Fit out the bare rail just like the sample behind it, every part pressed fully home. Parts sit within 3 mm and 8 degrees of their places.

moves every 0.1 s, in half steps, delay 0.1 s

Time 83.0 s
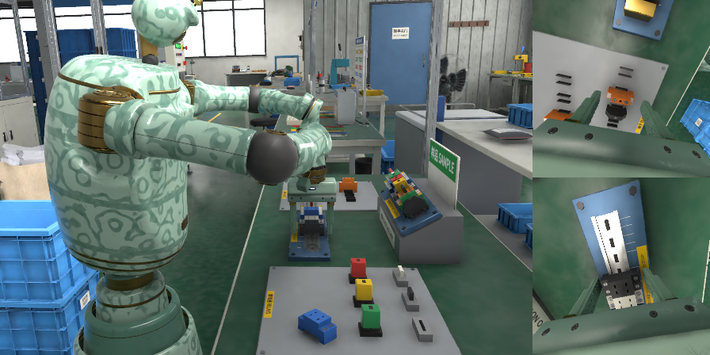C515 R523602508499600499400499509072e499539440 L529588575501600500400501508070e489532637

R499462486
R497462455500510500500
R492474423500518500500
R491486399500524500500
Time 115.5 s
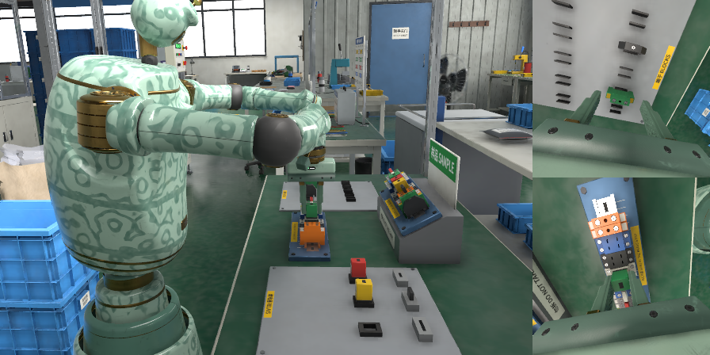C515 R524592515500600499400500509041e502533447 L532591610501600500400501508070e471532651

L500544500
L498538499
L498526499
hold
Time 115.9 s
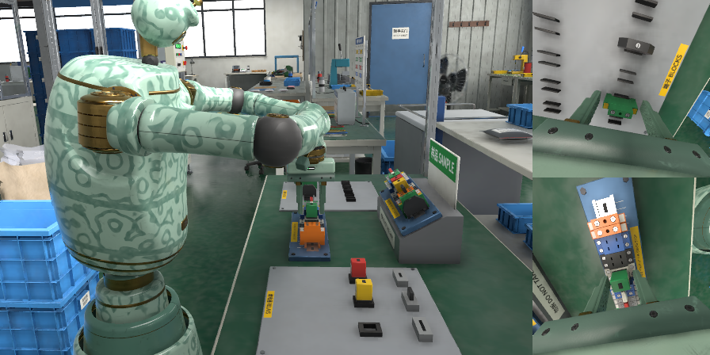C515 R524592515500600499400500509041e502533447 L533599610501600500400501509070e472534650

hold
hold
L500500500500500500475
hold
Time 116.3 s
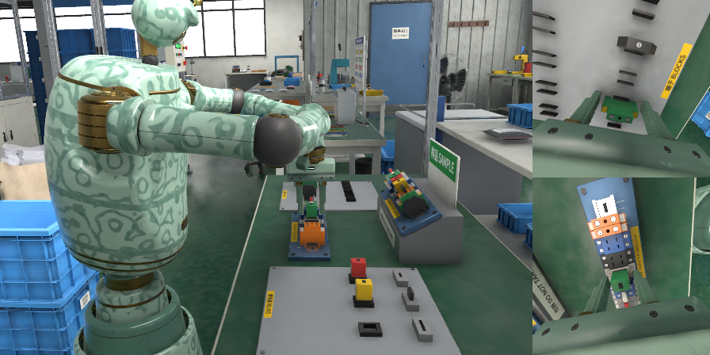C515 R524592515500600499400500509041e502533447 L532600610501600500400501508070e472535650

hold
hold
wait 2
R500476500 L497478501
R501456494 L498454495
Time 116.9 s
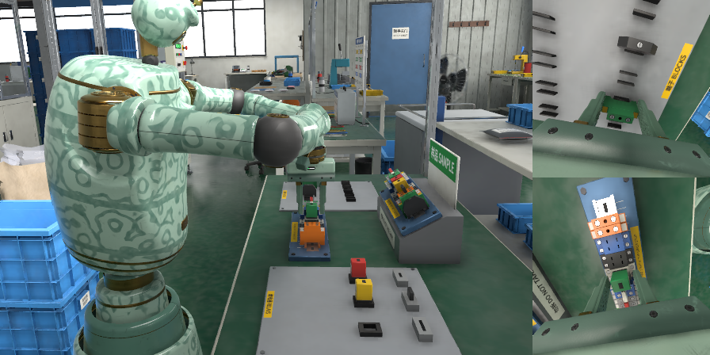C515 R524591515500600499400500509041e502532447 L532600610501600500400501509055e472534650

R508448464 L497438464
R517456427 L494436431
R523480399 L492452402
R526504389 L489472390
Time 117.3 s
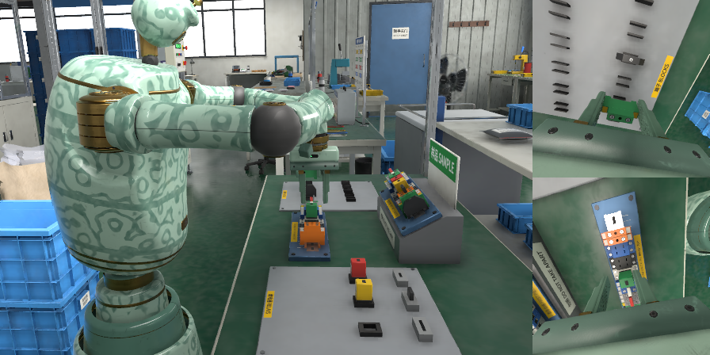C515 R527582502500600500400500509041e499526436 L531587598502600500400502508055e477531647

R527518387 L490484383
R527520387 L491486386e566490445
R526520385 L489488382
R526520385 L489488382
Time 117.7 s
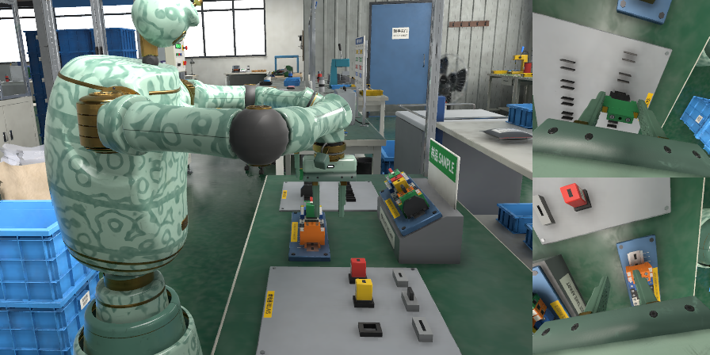C515 R533586479500600500400500509041e492527420 L529584574501600500400501508055e491530636

R527520387 L489488382
R526520393 L490488383
R523518408 L490488383
R515514431 L489488385
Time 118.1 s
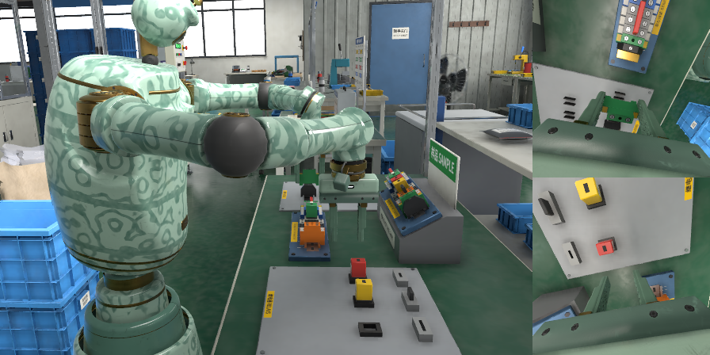C515 R538590459499600500400499509041e484528410 L527582552501600500400501509055e504528619

R508506459 L490488388
R504502480 L489488385
L490488383
L489488385
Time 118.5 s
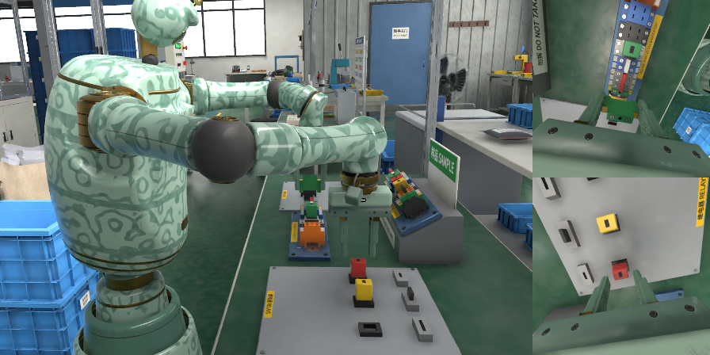C515 R540591451499600500400499509041e482528408 L525580528500600500400500509055e511525597

L490486383
L492488384
L491494386
L490502388
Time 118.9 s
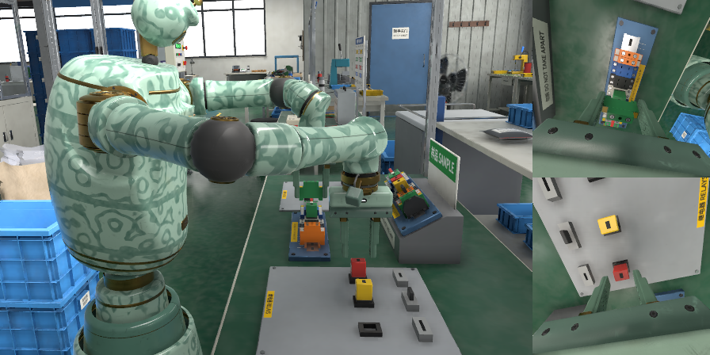C515 R540591451500600500400500509041e482528408 L522578501499600500400499509055e512523573

L492520409
L495536434
L498534467
L501522489
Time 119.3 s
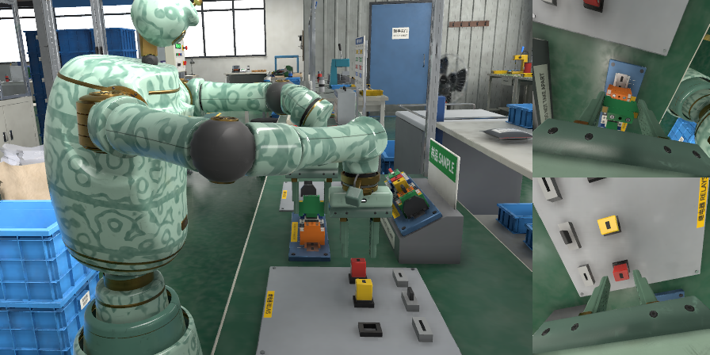C515 R540591451500600500400500509041e482528408 L521583487499600500400499509055e509526559

hold
hold
hold
hold
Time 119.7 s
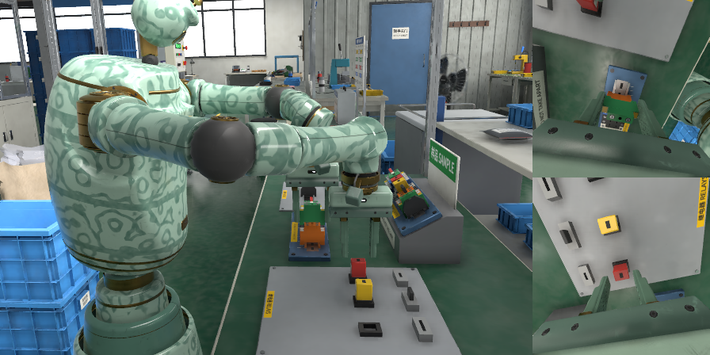C515 R540591451500600500400500509041e482528408 L521585486500600499400500509055e509527559

hold
L497514501
L497530501
L499546502
L499548502
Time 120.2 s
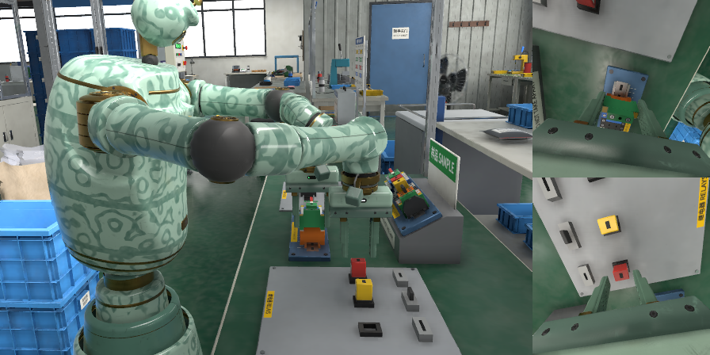C515 R540591451500600500400500509041e482528408 L521592487500600499400500509055e509531559

L499542502
L499530502
L499522502
L499518502
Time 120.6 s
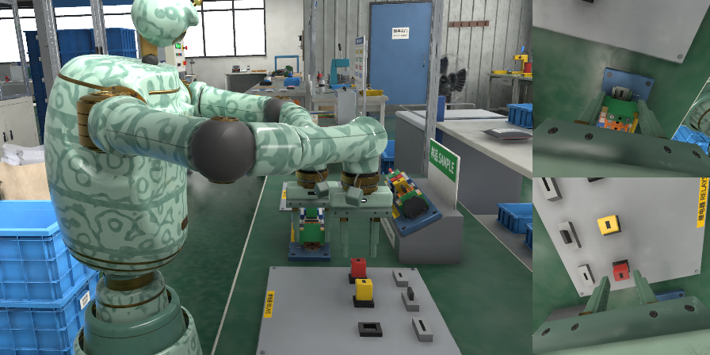C515 R540591451500600500400500509041e482528408 L521597487500600499400500509055e508536559

L497516501
L498518499
hold
hold
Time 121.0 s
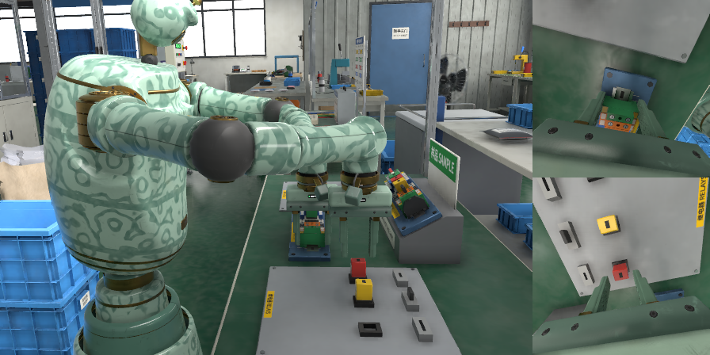C515 R540591451500600500400500509041e482528408 L521598487500600499400500508055e508536559

hold
R501518498 L498508499500500500511
R501536498 L498500499
R500540500 L498496499
R497530501
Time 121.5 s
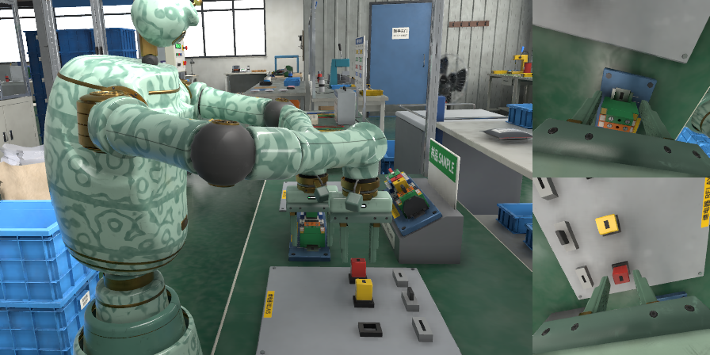C515 R540596451499600500400499509041e483531408 L521599487500600499400500509066e508536559

R497516501
L500498500
hold
R499498502500500500475
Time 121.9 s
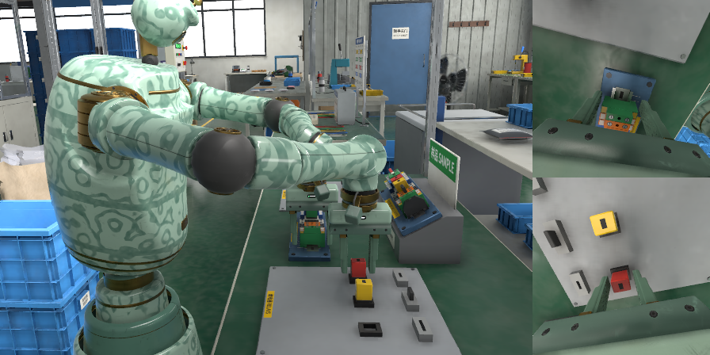C515 R540599451499600500400500509041e482533409 L521598487500600499400500509066e508536559

hold
hold
hold
hold
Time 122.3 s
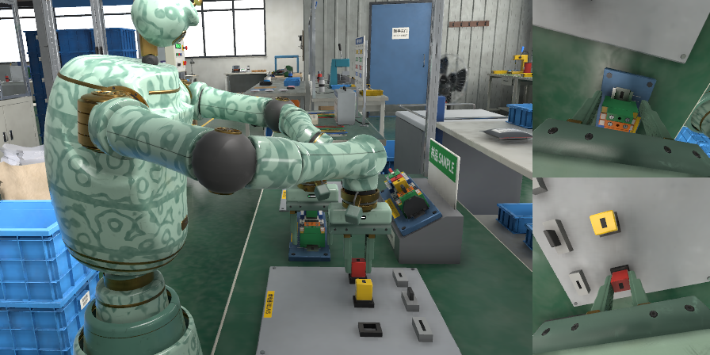C515 R540599451499600500400499509026e483533409 L521598487500600499400500509066e508536559

hold
R500478500 L499476502
R497458505 L499454506
R491440529 L502438535
R483438557 L504440568
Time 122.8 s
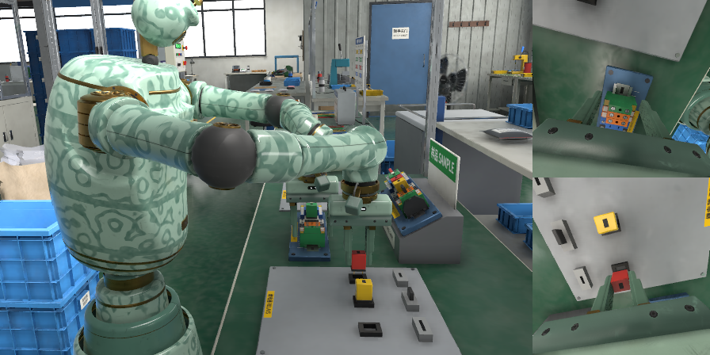C515 R539592453500600500400500509026e483529409 L521590489500600499400500509066e510531562

R476452582 L507460597
R472472598 L508484611e513496607
R469486604 L508500616
R468490605 L509506618
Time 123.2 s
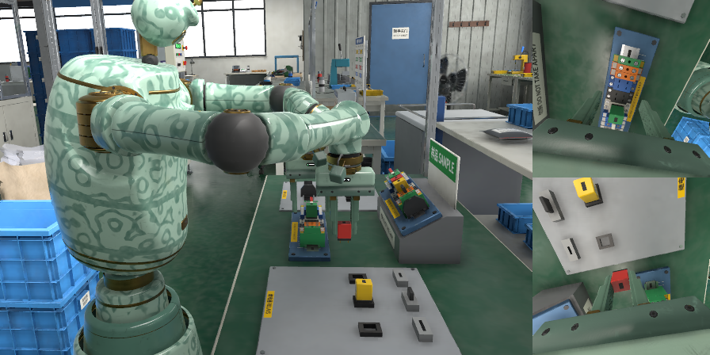C515 R534585472500600499400500509026e489527416 L523585511501600499400501509066e513528584

R467490607 L508508620
R467490607 L506510619
R470494606 L506510619
R470500602 L509508618501500503496
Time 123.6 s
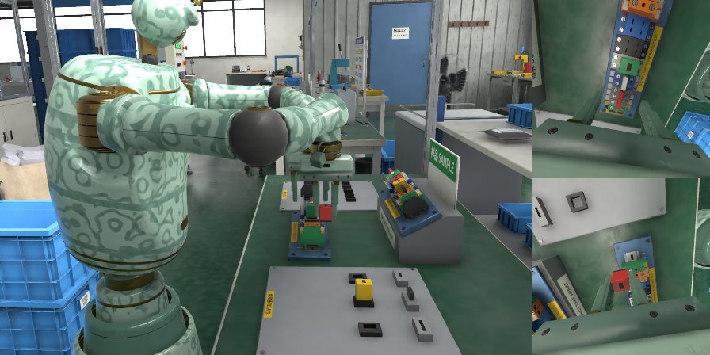C515 R528584494500600499400500509026e496527429 L525587535501600499400501509066e509530606

R474510586 L509508618
R479518564 L507508617
R488518535 L506508615
R495514513 L508508616
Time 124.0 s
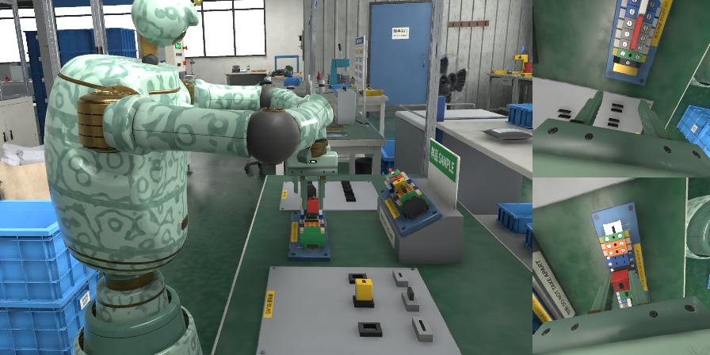C515 R523587508500600499400500509026e500530440 L528589562501600498400501509062e498531627

L507508613
L507506609
L506504590
L504504568
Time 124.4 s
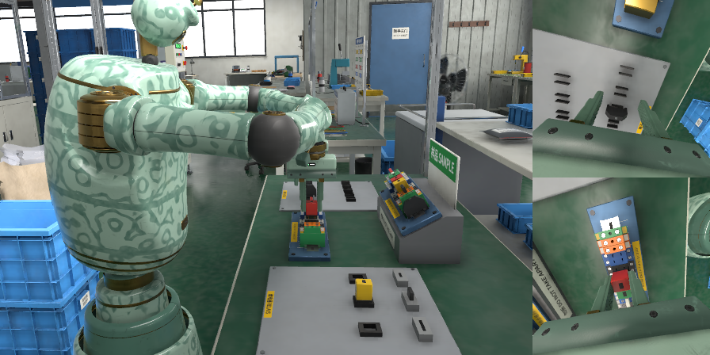C515 R523588508500600500400500509026e500531440 L530590581501600499400501509062e486531640

L503502540
L501502519
hold
hold
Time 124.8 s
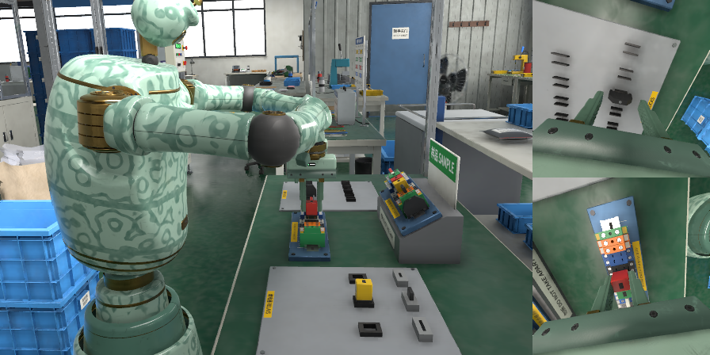C515 R523588508500600500400500509026e500531440 L530591586501600499400501509062e483532643

hold
R500504500
R500510500
R497516501
R498516499
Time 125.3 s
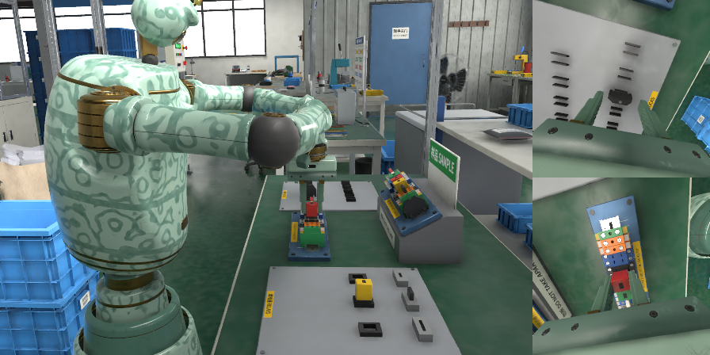C515 R523590508499600500400499509026e500532440 L530591586501600499400501509062e483532643

R498516499
R498520499
R498524499
R498526499
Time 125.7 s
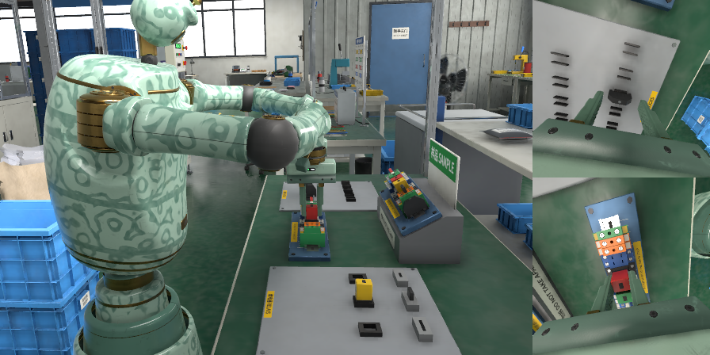C515 R523591508500600500400500509026e500533440 L530591586501600499400501509062e483532643

hold
R498518499
hold
hold
R498510499499500502515 L502512501
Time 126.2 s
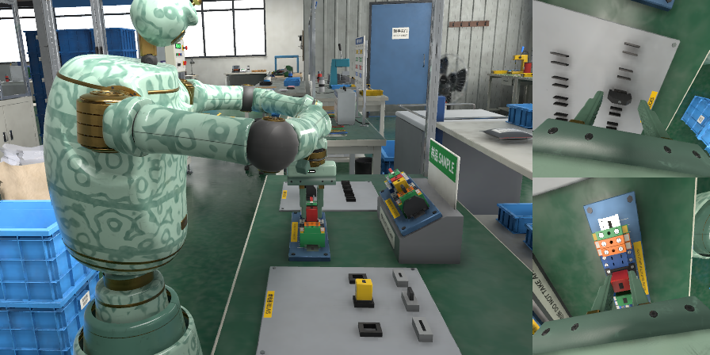C515 R523592508500600500400500509026e500533440 L530591586501600499400501509062e483532643

R498502499 L502526501
R498500499500500500500 L500540500
L498542499501500498500
R498496499 L497534501
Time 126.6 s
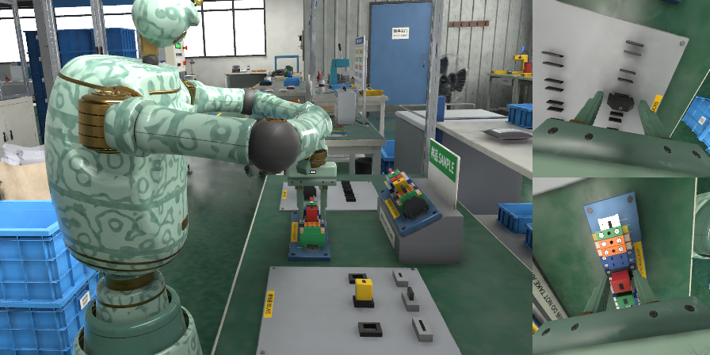C515 R523592508500600499400500509041e500533440 L530598586501600499400501509062e483535642

L500522500
L500510500
hold
hold
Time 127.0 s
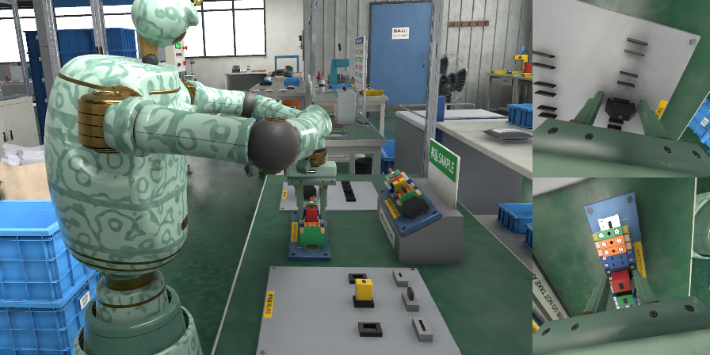C515 R523592508500600499400500509041e500533440 L530601586501600500400501509062e483536642

L498500499500500500475
hold
hold
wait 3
R498480499 L500478500
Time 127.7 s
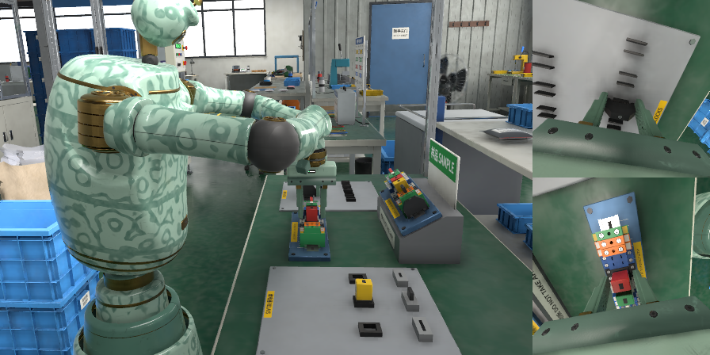C515 R523592508500600499400500509041e500533440 L530601586501600500400501509047e483536642

R498460495 L500456496
R505444471 L496436473
R511444442 L495430447
R516464416 L492444418
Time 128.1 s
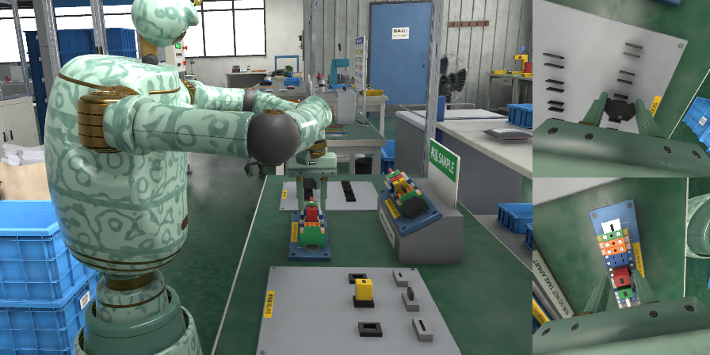C515 R525582502500600499400500509041e499527435 L530590581501600499400502509047e486532640

R518490400 L493464400
R518508396 L491480391
R518516396 L491486391
R518518396 L490488392
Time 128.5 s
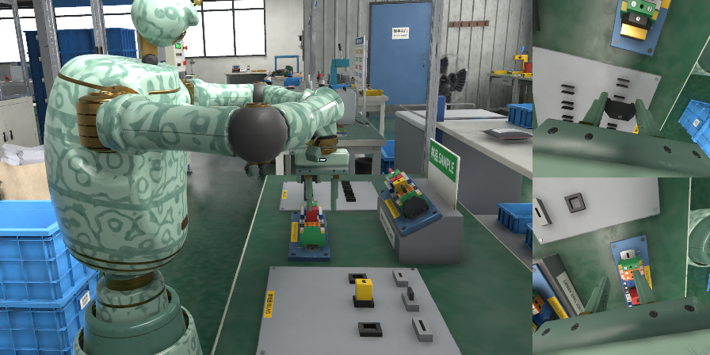C515 R528582484500600500400500509041e491526419 L528585562501600500400501509047e499528627

R518518396 L489488390
R518518396 L490488388
R518518396 L489490390
R520516395 L491488391
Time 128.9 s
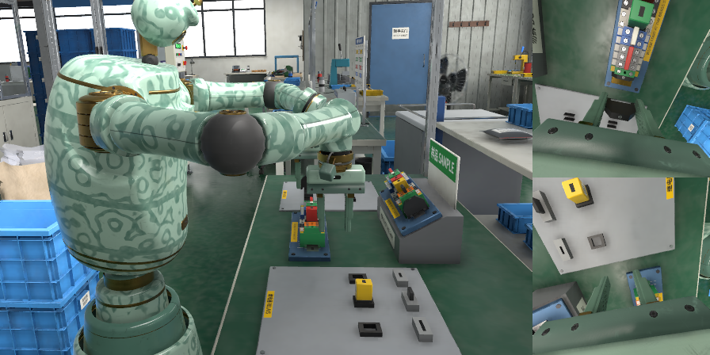C515 R532586462499600500400499509041e482527408 L526582540500600500400500509047e508526608

R518516396 L491488391
R519516399 L491490391
R517516402e472496476 L489490390
R513514421 L491488391
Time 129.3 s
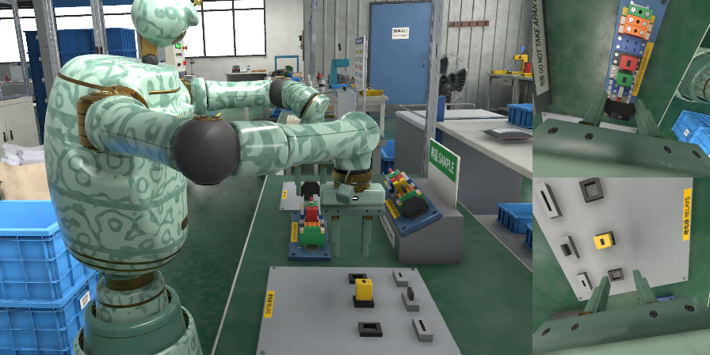C515 R536589441499600500400499509041e475527401 L524580517500600500400500509047e513523586

R509508446 L491488391
R505504469 L491496391
R501500485 L491506395
R500500496 L495524417
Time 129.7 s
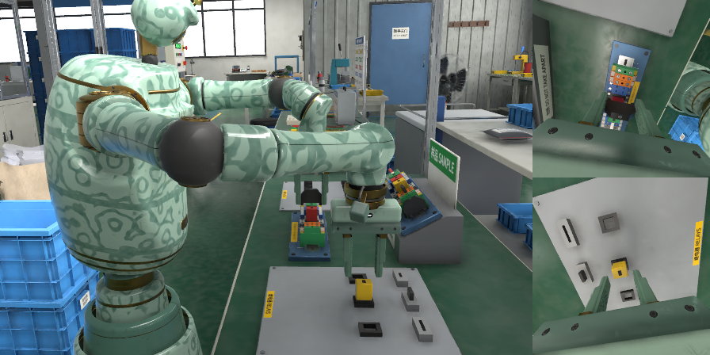C515 R538591430499600500400499509041e473527400 L521580491499600500400499509047e510523563

L496536444
L499532472
L499518493
L500508500
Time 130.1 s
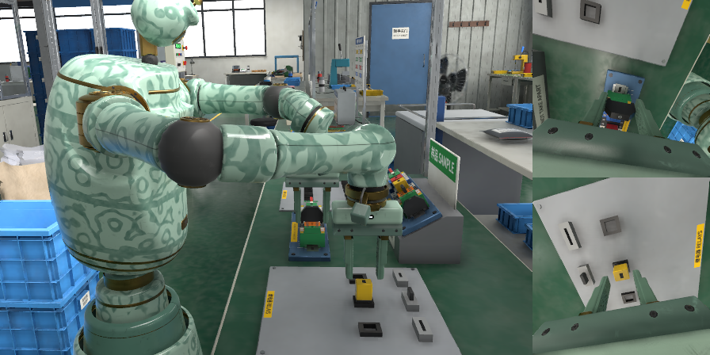C515 R538591430499600500400499509041e473527400 L521585483500600500400500509047e508527555

hold
R498498499
hold
hold
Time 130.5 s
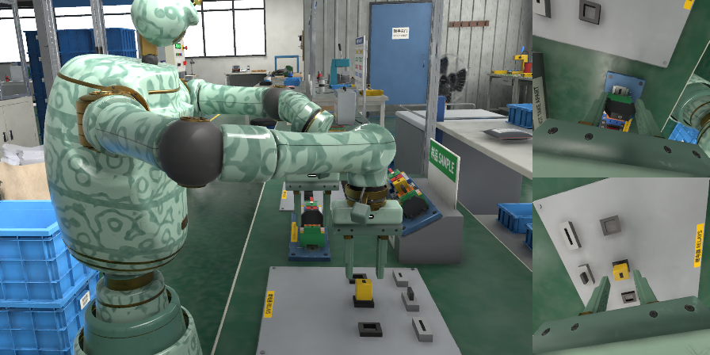C515 R538591430499600500400499509041e473527400 L521586483500600499400500509047e508528555

hold
L499514502
L499530502
L501544503
